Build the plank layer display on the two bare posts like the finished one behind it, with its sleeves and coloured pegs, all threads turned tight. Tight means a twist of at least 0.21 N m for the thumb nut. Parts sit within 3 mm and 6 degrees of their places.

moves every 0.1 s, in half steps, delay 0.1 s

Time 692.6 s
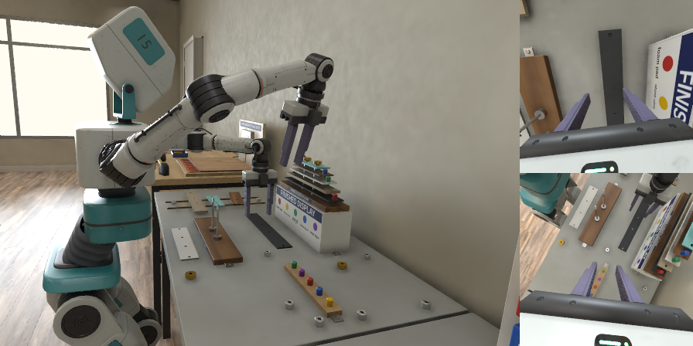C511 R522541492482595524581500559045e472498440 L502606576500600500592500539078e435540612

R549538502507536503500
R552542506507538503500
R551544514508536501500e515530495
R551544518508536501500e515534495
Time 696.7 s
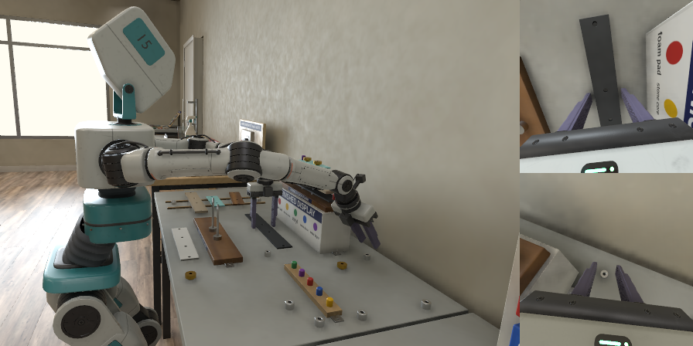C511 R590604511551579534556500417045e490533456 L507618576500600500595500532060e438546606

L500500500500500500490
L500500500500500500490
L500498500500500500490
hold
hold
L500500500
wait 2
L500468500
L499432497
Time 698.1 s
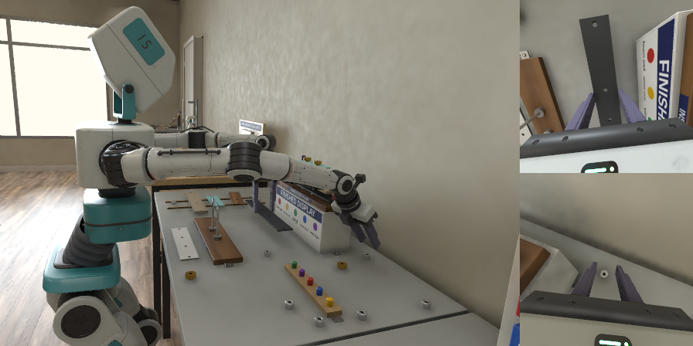C511 R590604511551579534556500417045e490533456 L506599575500600500595500532055e438537606

L444422463
L431438451
L423456445
L417468443
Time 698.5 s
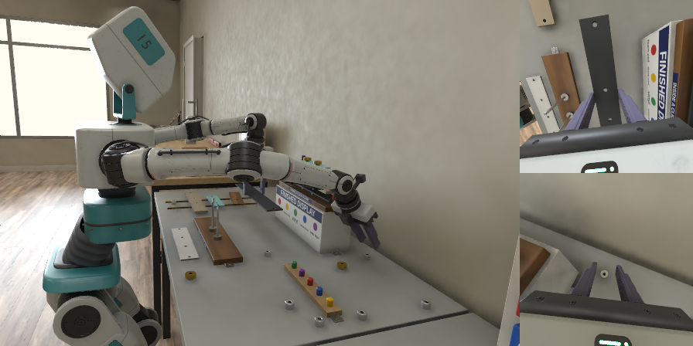C511 R590604511551579534556500417045e490533456 L495582567501600501595499532055e435528611

L413474442
L414476440e490468503
L423480445e487456499
L432486454
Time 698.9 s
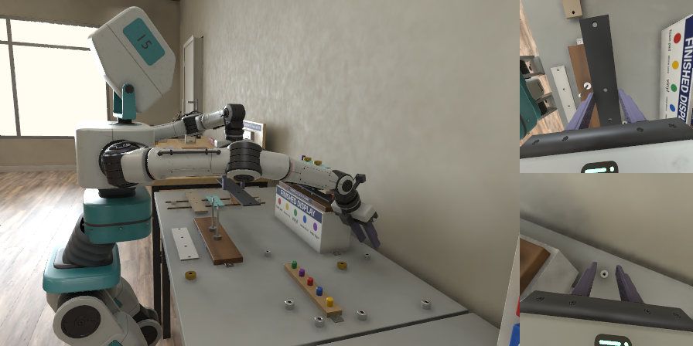C511 R590604511551579534556500417045e490533456 L476575554501600501595499532055e432522614

L455506467
L477524482
L490522492
hold
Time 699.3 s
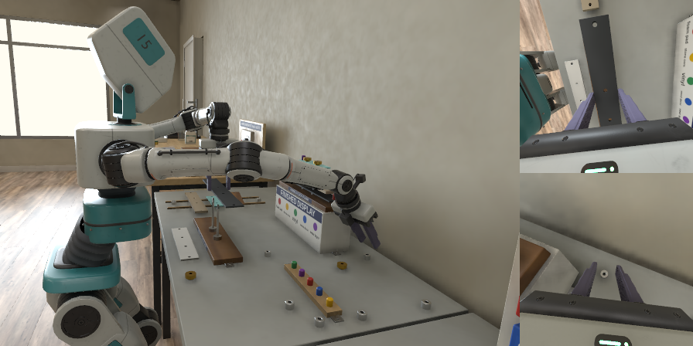C511 R590604511551579534556500417045e490533456 L465576547500600501595499532055e431519613

hold
hold
L489514496500502500500
L477528493
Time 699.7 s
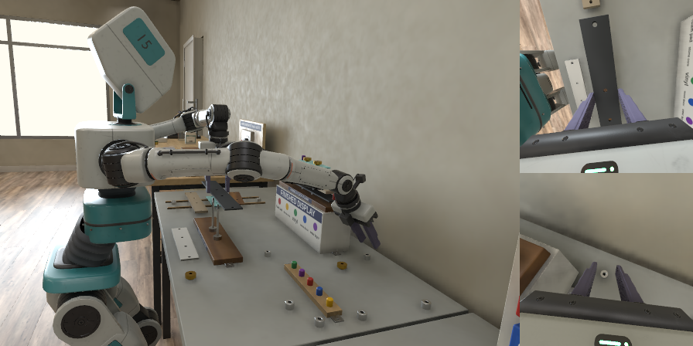C511 R590604511551579534556500417045e490533456 L465577547500600500595500532055e432520613

L483528495
L494520498
L500516500
L500514500
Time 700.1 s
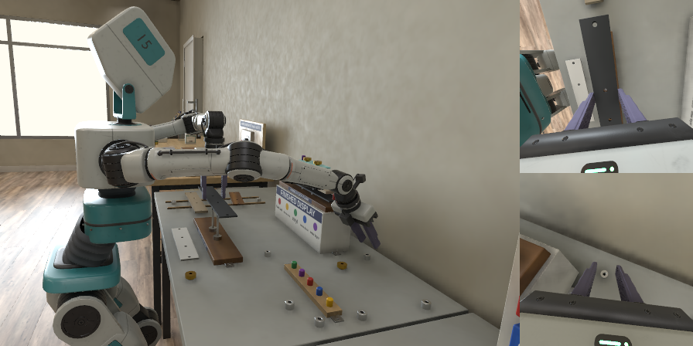C511 R590604511551579534556500417045e490533456 L462583546500600500595500532055e432522614

L500508500
hold
hold
L499502497510500496500
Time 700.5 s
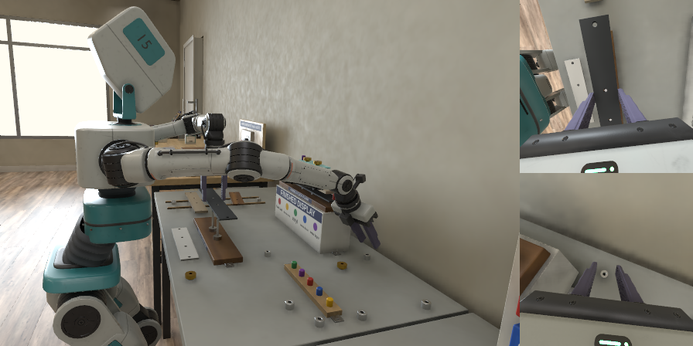C511 R590604511551579534556500417045e490533456 L462584546500600500595500532055e432523615

L499506497519500490500
L498512495516500491500
L497520497503500499500
L499522497486500507500
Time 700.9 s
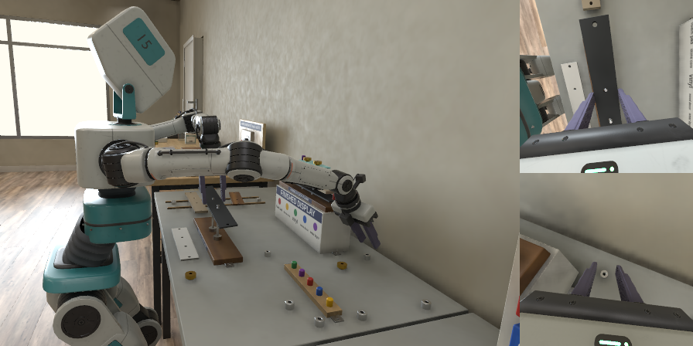C511 R590604511551579534555500417045e490533456 L462586546506599512595491531055e434520610

L500518500478500511500
L500510500484500507500
hold
L500500500
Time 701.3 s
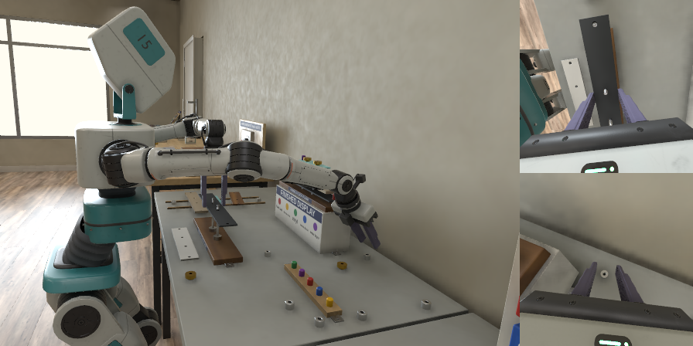C511 R590604511551579534556500417045e490533456 L462589546500600500595500532055e432526615

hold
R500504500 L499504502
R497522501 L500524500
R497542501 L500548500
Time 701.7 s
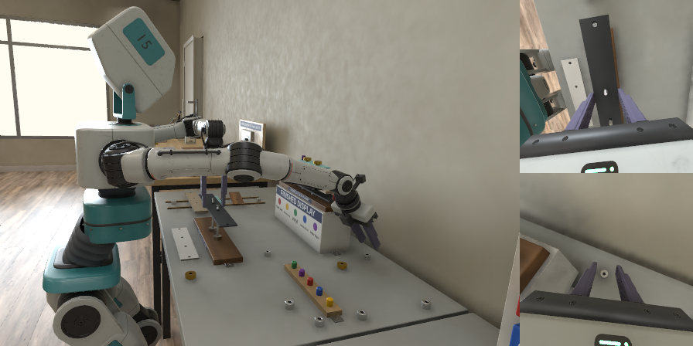C511 R590605511551579534555500417045e490533456 L462590546501600500595499532055e432526615

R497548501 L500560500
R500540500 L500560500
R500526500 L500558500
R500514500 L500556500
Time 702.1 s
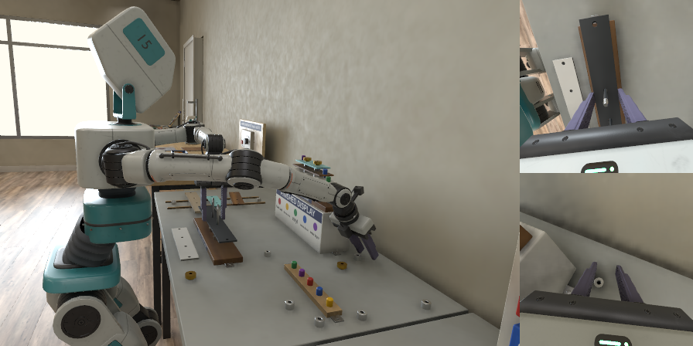C511 R590614511551579534556500417045e491538457 L462603546500600500595500532055e433532615

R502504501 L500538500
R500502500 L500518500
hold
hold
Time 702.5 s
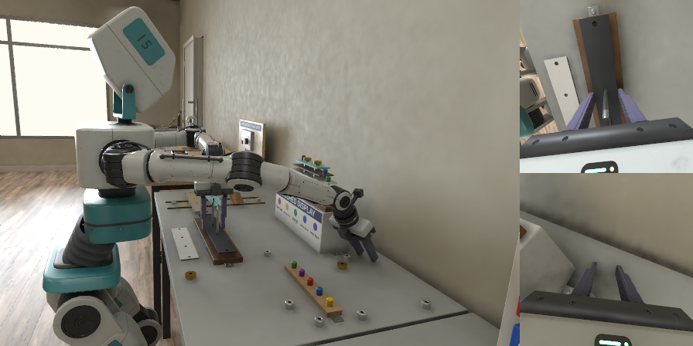C511 R590616512551579534556500417045e491539458 L462610546500600500595499532055e434537615

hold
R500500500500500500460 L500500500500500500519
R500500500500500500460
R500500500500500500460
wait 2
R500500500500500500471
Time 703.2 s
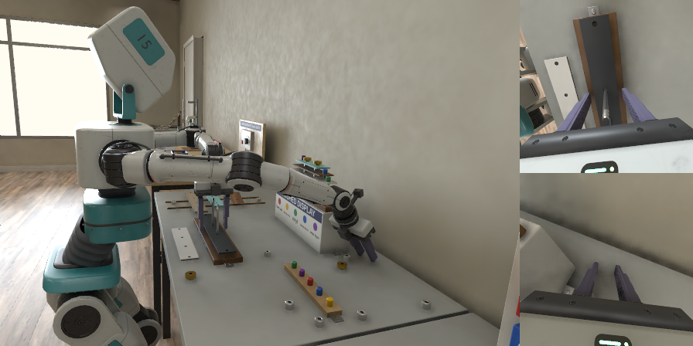C511 R590616512551579534556500417029e491539458 L462610546500600500595499532074e434537615

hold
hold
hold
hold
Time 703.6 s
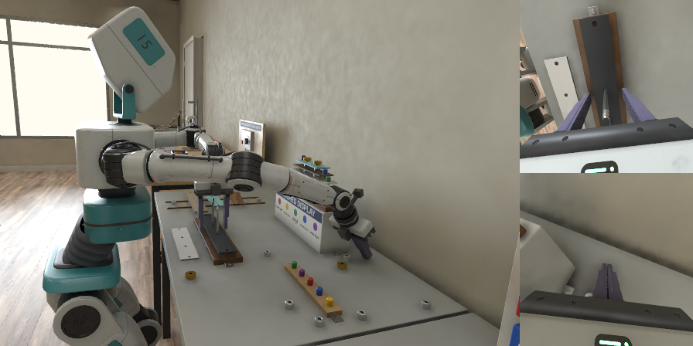C511 R590616512551579534556500417000e491539458 L462610546500600500595499532074e434537615

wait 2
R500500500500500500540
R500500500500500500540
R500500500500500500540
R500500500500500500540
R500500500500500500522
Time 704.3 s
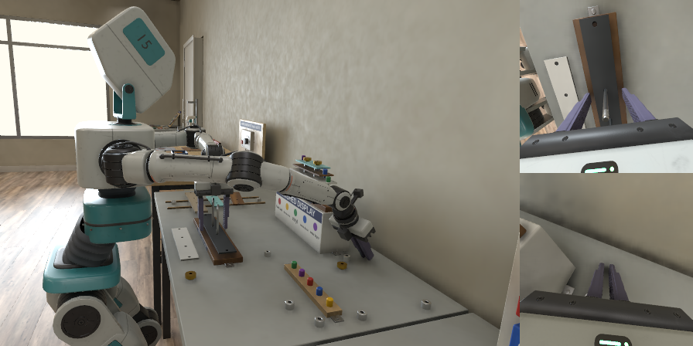C511 R590616512551579534556500417012e491539458 L462610546500600500595499532074e434537615

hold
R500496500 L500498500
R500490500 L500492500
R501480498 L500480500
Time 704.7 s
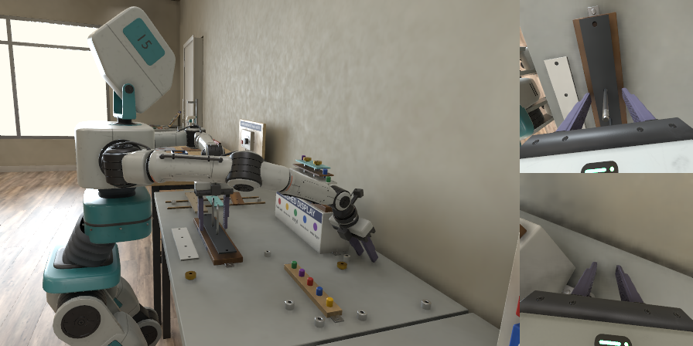C511 R590615512551579534556500417045e491539458 L462610546500600500595500532074e434537615

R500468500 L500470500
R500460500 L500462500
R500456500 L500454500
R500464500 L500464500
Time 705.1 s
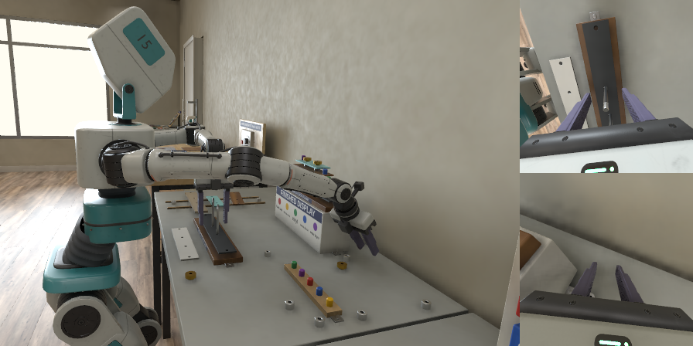C511 R590609511551579534556500417045e491536456 L462604546500600500595499532074e433533615

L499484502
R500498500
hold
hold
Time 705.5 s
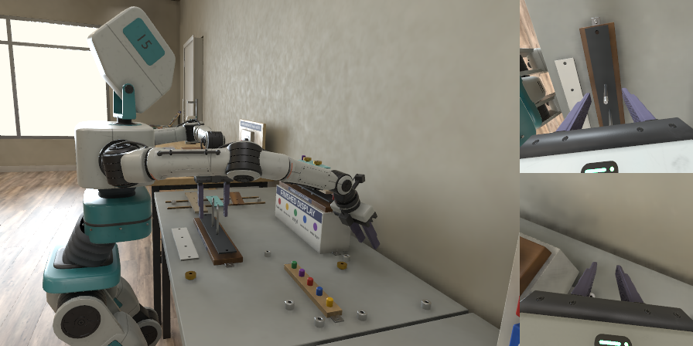C511 R590604511551579534556500417045e490533456 L462599546500600500595499532074e433531616

R483498500496492505500 L490500530500500500505
R465494497491484512500 L479502563
R453490494490480515500 L471502583
R448490490486476518500 L468502595e436496580
